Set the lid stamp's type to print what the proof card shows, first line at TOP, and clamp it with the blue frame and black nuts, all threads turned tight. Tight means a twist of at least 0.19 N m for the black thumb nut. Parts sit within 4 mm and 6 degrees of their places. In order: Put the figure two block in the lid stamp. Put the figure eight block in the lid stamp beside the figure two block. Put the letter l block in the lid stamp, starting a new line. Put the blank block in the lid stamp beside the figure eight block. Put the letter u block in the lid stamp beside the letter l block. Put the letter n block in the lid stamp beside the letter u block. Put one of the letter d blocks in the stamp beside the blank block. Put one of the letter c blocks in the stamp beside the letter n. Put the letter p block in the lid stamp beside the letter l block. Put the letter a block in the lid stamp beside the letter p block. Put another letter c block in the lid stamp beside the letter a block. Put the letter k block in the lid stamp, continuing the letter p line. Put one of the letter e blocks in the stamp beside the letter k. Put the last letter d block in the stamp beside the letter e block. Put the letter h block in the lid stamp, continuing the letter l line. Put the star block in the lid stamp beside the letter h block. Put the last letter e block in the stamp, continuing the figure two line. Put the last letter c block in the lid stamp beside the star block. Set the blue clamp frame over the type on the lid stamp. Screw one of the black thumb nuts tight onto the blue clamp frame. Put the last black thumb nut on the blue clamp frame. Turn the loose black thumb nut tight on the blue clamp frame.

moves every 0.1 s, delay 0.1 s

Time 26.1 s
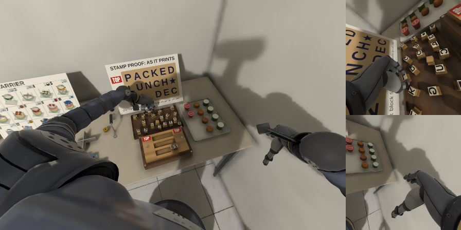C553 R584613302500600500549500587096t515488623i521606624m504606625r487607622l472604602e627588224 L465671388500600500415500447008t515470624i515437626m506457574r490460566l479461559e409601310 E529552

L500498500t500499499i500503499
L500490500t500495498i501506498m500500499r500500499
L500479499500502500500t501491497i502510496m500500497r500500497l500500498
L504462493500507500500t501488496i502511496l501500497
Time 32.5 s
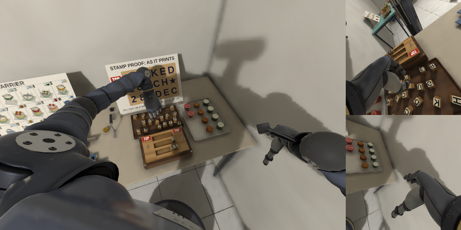C553 R584613302500600500549500587096t515488623i521606624m504606625r487607622l472604602e627588225 L473652364500600500455499590012t515472624i516434625m507457574r490460566l479461559e424594326 E529552

L506497505500462499500
L506499505500463500500
L505502504500463500500
L505505504500463499500
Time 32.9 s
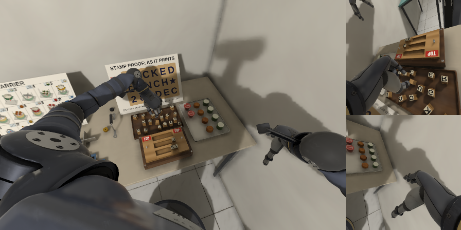C553 R584613302500600500549500587096t515488623i521606624m504606625r487607622l472604602e627588224 L476651367499600500415499552012t515472624i516434625m507457574r490460566l479461559e414595320 E529552

L506510504500463499500
L506516504500465500500
L504524503500473500500e492504488
L502527502500483500500e498506492
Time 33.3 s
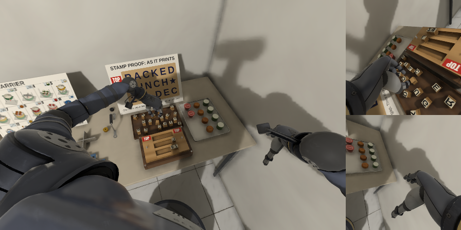C553 R584613302500600500549500587096t515488623i521606624m504606625r487607622l472604602e627588225 L478657368500600500400500502012t515472624i516434625m507457574r490460566l479461559e407596313 E529552

L501518501500492500500
L501506500
hold
L500500499
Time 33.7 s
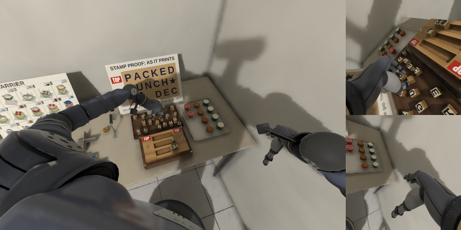C553 R584613302500600500549500587096t515488623i521606624m504606625r487607622l472604602e627588224 L479663369500600500400500491012t515472624i516434625m507457574r490460566l479461559e406597310 E529552

L500502499
L500509500
L501516500
L500517500
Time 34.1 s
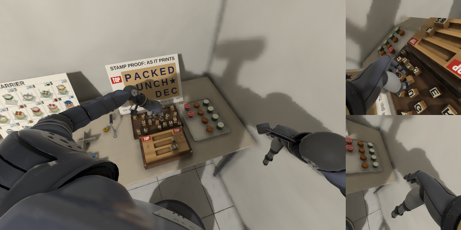C553 R584613302500600500549500587096t515488623i521606624m504606625r487607622l472604602e627588224 L479666369500600500400500492012t515472624i516434625m507457574r490460566l479461559e407598310 E529552

L500514500
L500508500
L500504500
L500501500
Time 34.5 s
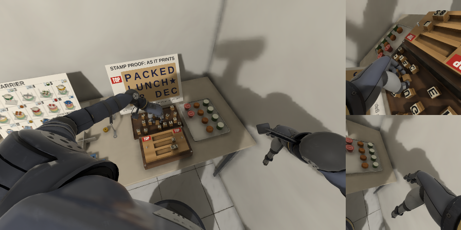C553 R584613302500600500549500587096t515488623i521606624m504606625r487607622l472604602e627588224 L479671369500600500400500492012t515472624i516434625m507457574r490460566l479461559e409601310 E529552

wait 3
L500500500t500496500i500505500
L500501500
Lt500496500i500505500
L500498500t500496500i500505500
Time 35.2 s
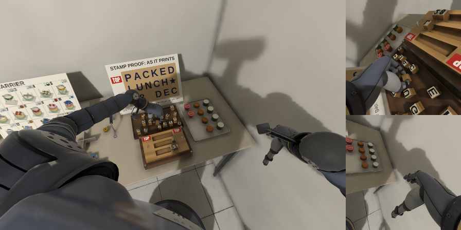C553 R584613302500600500549500587096t515488623i521606624m504606625r487607622l472604602e627588224 L479671369500600500400500492008t515470624i516437626m507457574r490460566l479461559e409601310 E529552

L500490500t500498499i500504499
L501479499500499500500t501494498i501508497m500500498r500500498l500500499
L502463493501493499500t501489497i502511496m500500497r500500497l500500497
L504453485500485499500m500500497l501500497
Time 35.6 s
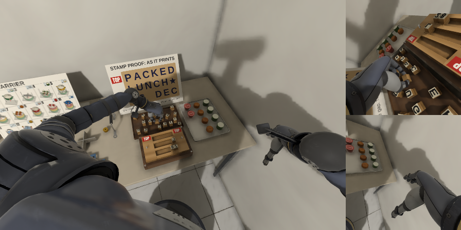C553 R584613302500600500549500587096t515488623i521606624m504606625r487607622l472604602e627588224 L479665368500600500401500490006t515469624i516440625m507456573r490460565l479461559e405597309 E529552

L507461476500476499500t501488497m500500497r500500497e473484483
L511475469500469498500m500500497r500500497l501499498e482508469
L513486465500465497500m500500497l500500498e494531457
L513492464501462498500m500500497r500500497l500500498e506542452
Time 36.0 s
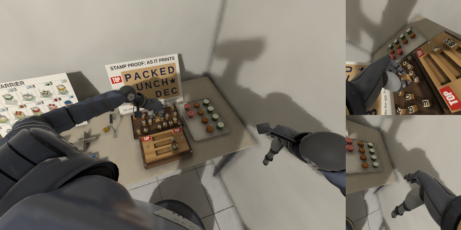C553 R584613302500600500549500587096t515488623i521606624m504606625r487607622l472604602e627588225 L482651360502600501408502460005t515468624i516440625m507456569r490460562l479460556e397594302 E529552

L513496464502460498500m500500497l500500498e520549449
L514498463502459498500e534553446
L514500462502459499500m500500497r500499497l500499498e548553444
L515502462502459500500e558547444
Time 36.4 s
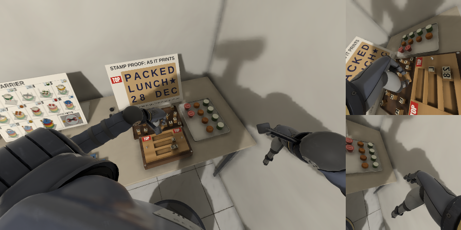C553 R584613302500600500549500587096t515488623i521606624m504606625r487607622l472604602e627588225 L488648344504600505445506417005t515468624i516440625m507456566r490460559l479460553e404614280 E529552

L516503462502459500500e564538446
L517504461502460500500m500499498r500499499l500499499e564528452
L515506465502465501500e549517472
L513508472501472501500e533509490
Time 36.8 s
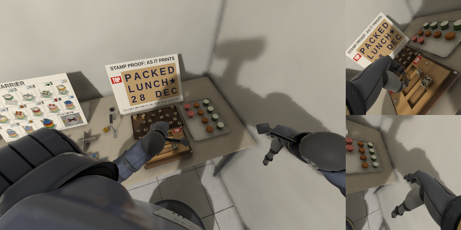C553 R584613302500600500549500587096t515488623i521606624m504606625r487607622l472604602e627588225 L493649329501599510502510401005t515468624i516440625m507456563r490459557l478459551e429630258 E529552

L509508483501483501500r499499499e521505496
L504505493500493501500e511502498
hold
hold
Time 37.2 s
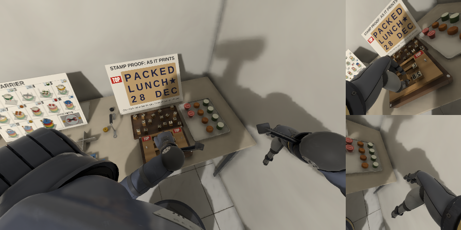C553 R584613302500600500549500587096t515488623i521606624m504606625r487607622l472604602e627588224 L496651321496599512530513406006t515468624i516440625m507455562r490458556l478458551e438633254 E529552

hold
hold
L501506500500499500500
L501512501500498500500
L500514500
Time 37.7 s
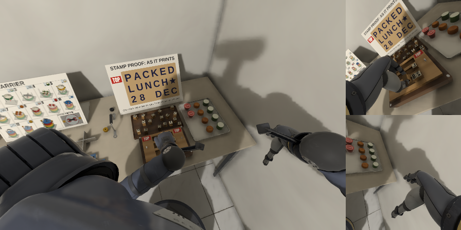C553 R584613302500600500549500587096t515488623i521606624m504606625r487607622l472604602e627588224 L497652321496599512531512406006t515468624i516440625m507455562r490458556l478458551e439633254 E529552

L500512500
L500508499
L500504499499500500500
L500503500497500499500
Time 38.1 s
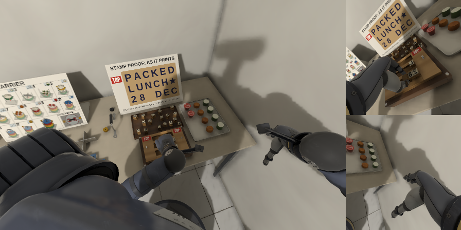C553 R584613302500600500549500587096t515488623i521606624m504606625r487607622l472604602e627588224 L497657321496599512532512406006t515468624i516440625m507455562r490458556l478458551e438632253 E529552

L500504502494500498500
L500505503492500497500
L501505503492500497500
L501503502
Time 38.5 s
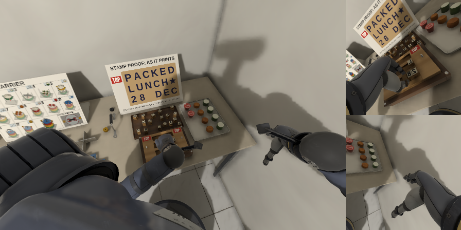C553 R584613302500600500549500587096t515488623i521606624m504606625r487607622l472604602e627588224 L497659321499600504532504405005t515468624i516440625m507455562r490458556l478458551e439633253 E529552

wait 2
L500500500t501495499i501505499
L500499500t500501500i500501500
Lt500502500i500499500
L500499500t500503500i500498500
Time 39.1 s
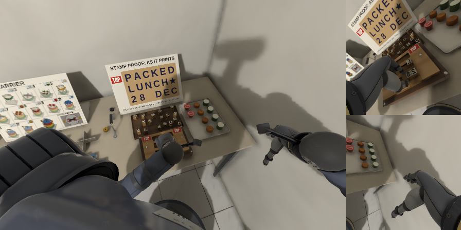C553 R584613302500600500549500587096t515488623i521606624m504606625r487607622l472604602e627588224 L497660321500600500532500405007t515469624i516439626m507455562r490458556l478458551e440633254 E529552

L500498500t500503500i500497500
L500496501t500502500
L498488503i499498500m500500502r500502502l500501501
L495481508500501500500m500502507r500502506l501502505
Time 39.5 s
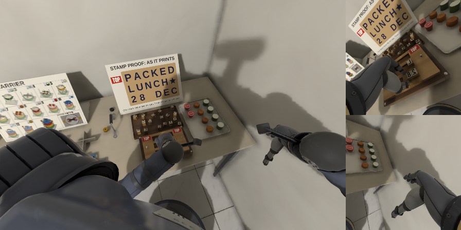C553 R584613302500600500549500587096t515488623i521606624m504606625r487607622l472604602e627588225 L497658322500600500532500405012t515472624i516436626m507455562r490458556l478458551e440633254 E529552

L485482525500503500500r500501505l500501504e493500522
L474488542500505500500i500499500m499500504r500500503l501502504e484497530
L469494551499506500500m499500502r500500502l501502503e480495532
L468498553500506500500m500500502r500500502l501501503e479493531
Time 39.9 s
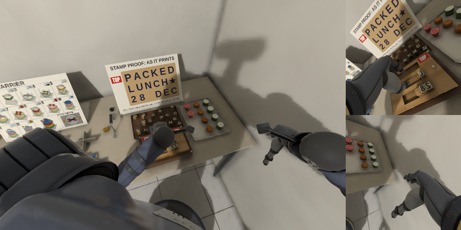C553 R584613302500600500549500587096t515488623i521606624m504606625r487607622l472604602e626588225 L489652334500600500527500404012t515472624i515434626m506457569r490459561l478461556e437633262 E529552

L468500552501505500500m500500502r500500502e478491529
L469503551501505500500m500500502r500500502
L469509550500506500500m500500502r500500502l500500502
L471516547500505500500m500500502r500500502
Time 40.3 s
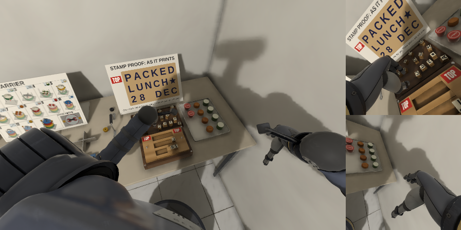C553 R584613302500600500549500587096t515488623i521606624m504606625r487607622l472604602e627588225 L476653357500600500519500402012t515472624i515434626m506457571r490460564l479461558e428629275 E529552

L478523535501504500500m500500502r500500502
L487526521m500500502
L495518508m500499502
L500507501
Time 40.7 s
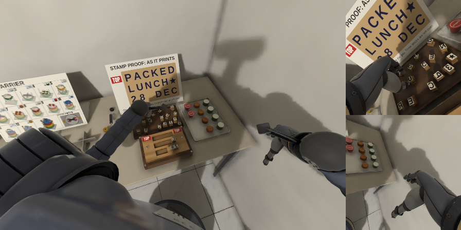C553 R584613302500600500549500587096t515488623i521606624m504606625r487607622l472604602e627588224 L468662370500600500514500401012t515472624i515434626m507457573r490460566l479461560e424626280 E529552

hold
hold
L500509499500501500500
L500516499500502500500
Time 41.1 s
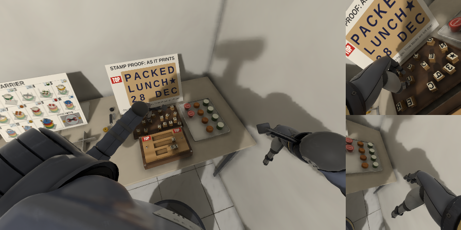C553 R584613302500600500549500587096t515488623i521606624m504606625r487607622l472604602e627588225 L468663370500600500514500401012t515472624i515434626m507456574r490460566l479461560e424626280 E529552

L500517499
L500514500
L500509500
L500505499
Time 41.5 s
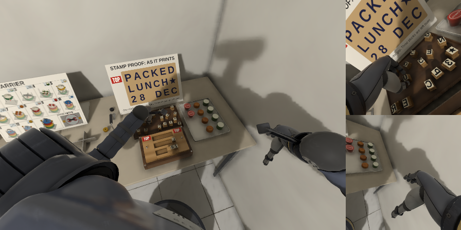C553 R584613302500600500549500587096t515488623i521606624m504606625r487607622l472604602e627588225 L468670370500600500512500401012t515472624i515434626m507456574r490460566l479461560e424627279 E529552

hold
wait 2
L500500500t500495500i500506500
L500501500
Li500507500
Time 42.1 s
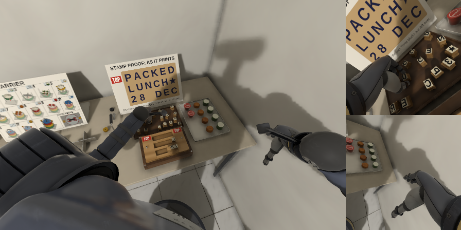C553 R584613302500600500549500587096t515488623i521606624m504606625r487607622l472604602e627588225 L468670370500600500512500401011t515471624i515435626m507456574r490460566l479461560e425627278 E529552

L500498500t501500500
L500490500t501496499i501507498m500500499r500500499l500500499
L501479499t501491497i502510496m500500497r500500497l501500498
L505463495t501487496i502511496l501500497e496496507
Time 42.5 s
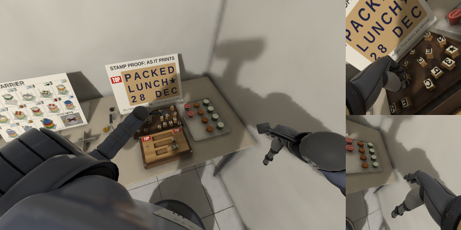C553 R584613302500600500549500587096t515488623i521606624m504606625r487607622l472604602e627588225 L468669370500600500512500401007t515470625i515440626m507456574r490460566l478461560e424627279 E529552

L510452488501498500500m500500497r500500497e498497507
L520457474502496501500i502511497m500500497r500500497l501499497
L530470461503495501500m500500497r500500497
L536484453504494501500m500500497r500500497l501499498
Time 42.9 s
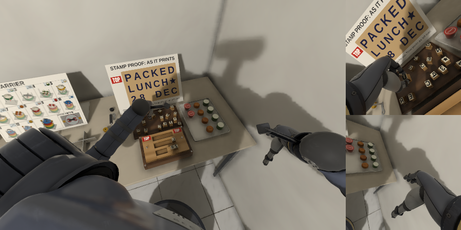C553 R584613302500600500549500587096t515488623i521606624m504606625r487607622l472604602e627588224 L473652364500600502515502401005t515468624i516440626m507456571r490460562l479461556e425627280 E529552

L538494451504493501500i501512496m500500497r500499497l500500498
L539501450504493501500
L537504452504494501500m500500497r500499497l500500498e526509474
L530507461503495501500e519506479
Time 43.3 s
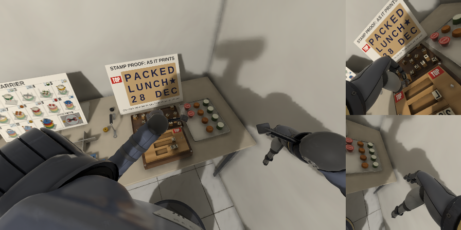C553 R584613302500600500549500587096t515488623i521606624m504606625r487607622l472604602e627588225 L488648344498600508524509403005t515468624i516440626m507456567r490459559l479460554e436632269 E529552

L522509472502496501500
L512507486m500499497r500499499l500499499
L504503496
hold
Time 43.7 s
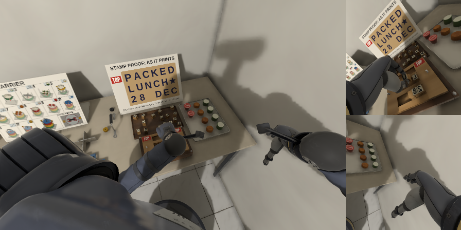C553 R584613302500600500549500587096t515488623i521606624m504606625r487607622l472604602e627588225 L498651331496599512530513405005t515468624i516440626m507455564r490459557l479460552e442634262 E529552

L499500500r499499499l500499499
L499501500
L499507500500499499500
L499512501500498499500
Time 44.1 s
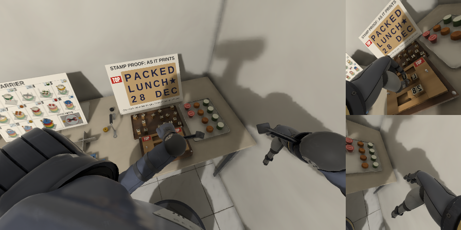C553 R584613302500600500549500587096t515488623i521606624m504606625r487607622l472604602e627588225 L498651331496599512530512405006t515468624i516440626m507455562r490457556l478459551e442634262 E529552

L499514501
L500513500500499500500
L500508498e496499503
L501503498499500500500e494499508
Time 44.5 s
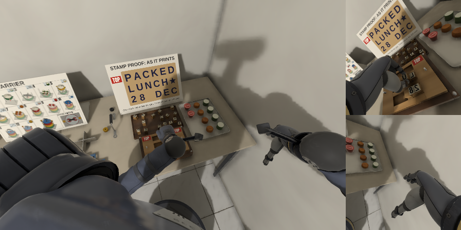C553 R584613302500600500549500587096t515488623i521606624m504606625r487607622l472604602e627588224 L498656332497599512532512406006t515468624i516440626m507455562r490457556l478458551e442634260 E529552

L500503500497500499500e495499511
L500505502494500498500e498499510
L500505503492500498500e501500509
L501505504492500498500
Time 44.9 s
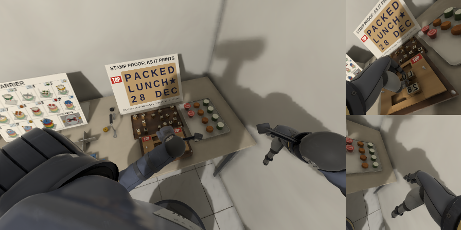C553 R584613302500600500549500587096t515488623i521606624m504606625r487607622l472604602e627588224 L498658331498600507532508406006t515468624i515440626m507455562r490457556l478458551e440633264 E529552

hold
hold
hold
L500500500t501492498i501509497
L500499500t500497499i500503499
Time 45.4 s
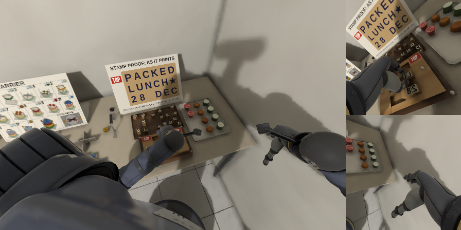C553 R584613302500600500549500587096t515488623i521606624m504606625r487607622l472604602e627588225 L498660332500600500532500405006t515468624i516440626m507455562r490457556l478458551e441633266 E529552

Lt500501500i500499500
L500498500t500502500i500498500
L500498500t500503500i500497500
L500496501t500503500i499497500
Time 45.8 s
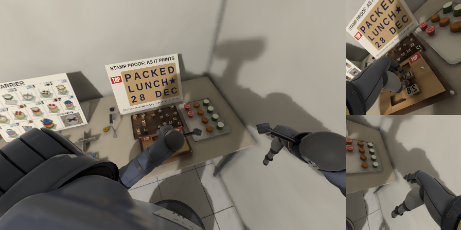C553 R584613302500600500549500587096t515488623i521606624m504606625r487607622l472604602e627588224 L498659332500600500532500405009t515470624i515438626m507455562r490457556l478458551e441633266 E529552

L500489503500501500500i499496500m500500501r500500501l500500501
L501482508500502500500t501500500m500501505r500500503l500501504
L504483526499507500500m500501504r500501503l500501503
L507488545499512500500m500501507r500502506l501502505
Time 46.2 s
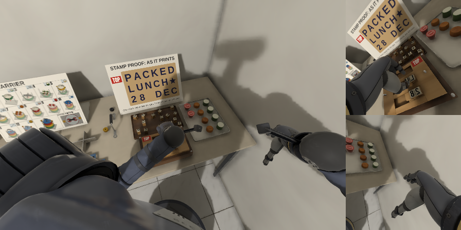C553 R584613302500600500549500587096t515488623i521606624m504606625r487607622l472604602e627588225 L499654335500600500530500405013t515472624i515434626m507456565r490458558l478459553e442633268 E529552

L507493556500515500500m500500503r500501504l501500503e500492543
L507498558500515499500r500500504l500500503e498489542
L507501557500515499500m499500502r500500502l500500502e499488540
L508503556501515499500r500500502
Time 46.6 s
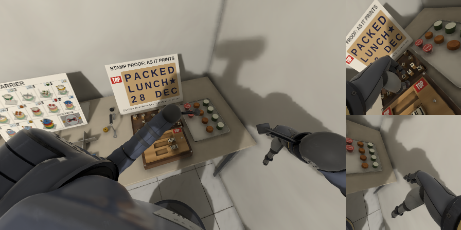C553 R584613302500600500549500587096t515488623i521606624m504606625r487607622l472604602e627588224 L502652358500600499509499400012t515472624i515433626m507456569r490459563l478460557e443631285 E529552

L507509555501515499500r500500502l501500501
L507517551501514500500m500500502r500500502l501500501
L505524537501510500500m500500502
L502527521501506499500m500500502r500501501
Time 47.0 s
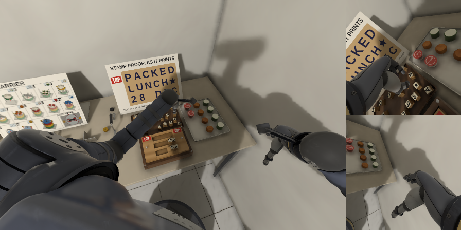C553 R584613302500600500549500587096t515488623i521606624m504606625r487607622l472604602e627588224 L505657381499600500488500401012t515472624i515433626m506457572r490459565l479460559e445625300 E529552

L501519508m500500502l500501501
Lm500500502
L500501499500500500500
hold
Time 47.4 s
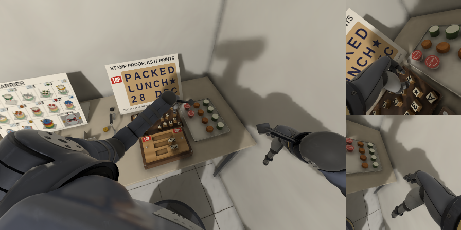C553 R584613302500600500549500587096t515488623i521606624m504606625r487607622l472604602e627588225 L505663385500600500485500401012t515472624i515433626m506457574r490460566l478461560e446624302 E529552

L500502500
L500508500
L500515500
L500517499
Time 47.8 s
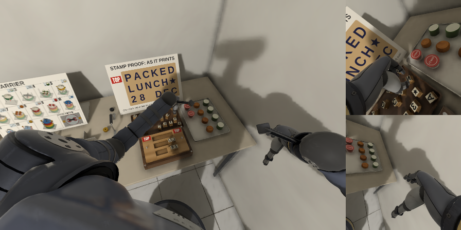C553 R584613302500600500549500587096t515488623i521606624m504606625r487607622l472604602e627588224 L505665384500600500485500401012t515472624i515433626m506457574r490460566l478461560e446624302 E529552

L500514500
L500509500
L500505500
hold
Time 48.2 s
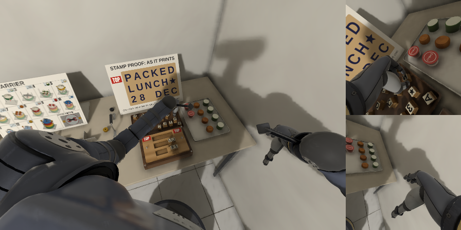C553 R584613302500600500549500587096t515488623i521606624m504606625r487607622l472604602e627588224 L505670384500600500485500401012t515472624i515433626m506457574r490460566l478461560e446625301 E529552

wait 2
L500501500t500496500i501507499
hold
Li501507500
L500498499t500501500i500501500
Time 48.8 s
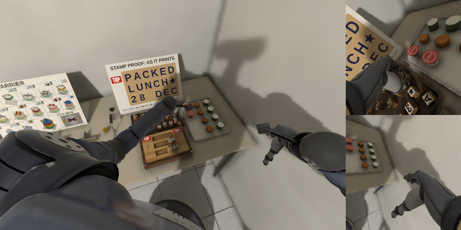C553 R584613302500600500549500587096t515488623i521606624m504606625r487607622l472604602e627588224 L505671385500600500485500401007t515469624i515438625m506457574r490460566l478461560e447625301 E529552

L500491499t500497499i500504499m500500499r500500499l501500499
L499481499t500492498i501508497m500500497r500500497l501499498
L499465496500498500500t501488497i502510497l501500497
L497454489501497500500m500500497r500500497l501500497
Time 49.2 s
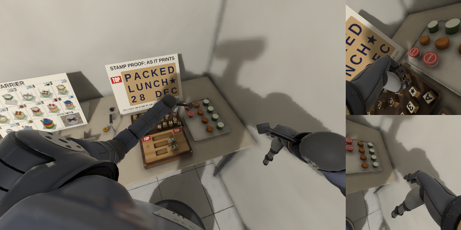C553 R584613302500600500549500587096t515488623i521606624m504606625r487607622l472604602e627588224 L505667384500600500485500401006t515469624i516440625m506457573r490460565l479461559e446625301 E529552

L494458473502494500500t501488497i501510497m500500497r500500497l501500497
L491470458502490500500t501489497m500500497r500500497e488508480
L489482449503488500500m500500497r500500497l500500498
L488491446503487501500i502511496m500500497r500499497l500500498
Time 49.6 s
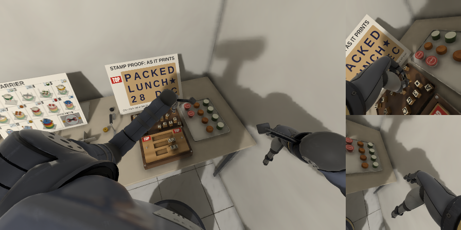C553 R584613302500600500549500587096t515488623i521606624m504606625r487607622l472604602e627588224 L503650374501600503494503400005t515468624i516440625m506456569r490460561l479461555e443626297 E529552

L488498444503486501500
L489501444503486501500m500500497r500499497l500499498
L489503443503486501500e493508458
L489505445503487501500m500500497r500499498e493505459
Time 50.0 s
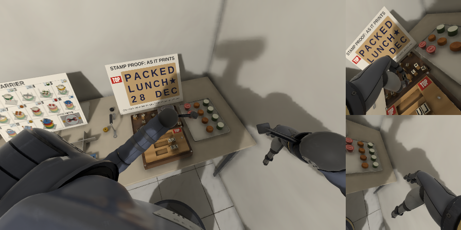C553 R584613302500600500549500587096t515488623i521606624m504606625r487607622l472604602e627588224 L497648348499600509516509402005t515468624i516440625m506456566r490459558l479460553e438632275 E529552

L491508455502489501500e494502464
L494509468501492501500m500499498r500499499l500499499
L497507483
L499503494500499500500
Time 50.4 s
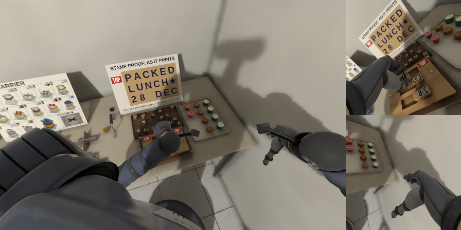C553 R584613302500600500549500587096t515488623i521606624m504606625r487607622l472604602e627588225 L494650332497599512529512405005t515468624i516440625m507456563r490458557l478460552e436632265 E529552

Lr499499499
hold
L500501500
L500506500500499500500
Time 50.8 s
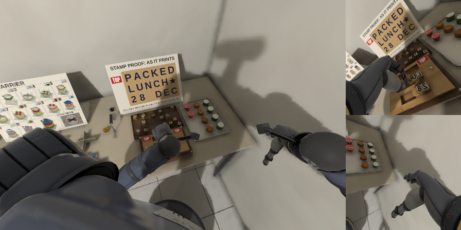C553 R584613302500600500549500587096t515488623i521606624m504606625r487607622l472604602e627588224 L494651330497599512530512405005t515468624i516440625m507455563r490457556l478459551e436632263 E529552

L499512500500498500500
L499514500500498500500
L499512499
L500508499
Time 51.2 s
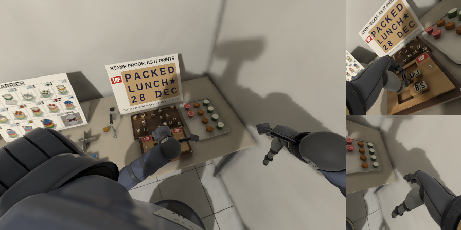C553 R584613302500600500549500587096t515488623i521606624m504606625r487607622l472604602e627588224 L493656330496599512532512406005t515468624i516440625m507455563r489457556l478459551e435632262 E529552

L501504499499500500500
L500503500497500499500
L500504502494500498500
L500505504492500498500
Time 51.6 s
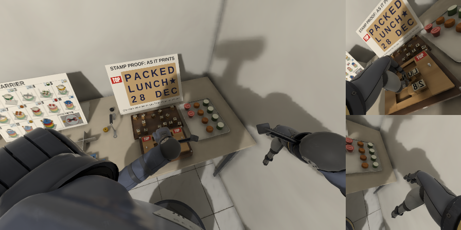C553 R584613302500600500549500587096t515488623i521606624m504606625r487607622l472604602e627588224 L493658330497600509532509406005t515468624i516440625m507455563r489457556l478459551e436632261 E529552

L502505504492500498500
hold
L501501500499500499500
L500500500
